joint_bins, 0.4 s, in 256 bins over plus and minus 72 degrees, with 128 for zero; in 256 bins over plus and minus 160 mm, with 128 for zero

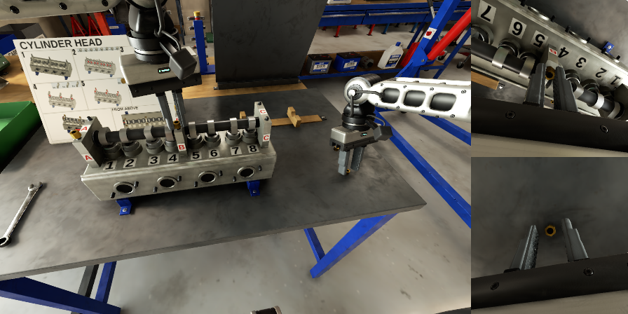R joints 88 57 -105 81 -84 92 -167, 418 -380 22, -33 -6 -94, -17 98 0, 32. L joints 111 20 -99 89 -71 90 -98, 449 52 207, 0 0 -100, -27 96 0, 12. Torso joints 378. Base. Head -9 46. Camera 120 -13 432, 68 -11 -72, -16 -99 0

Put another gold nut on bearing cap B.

127 127 128 127 128 127 128 0 128 128 128 128 128 128 128 73 128 128 128 128 128 128
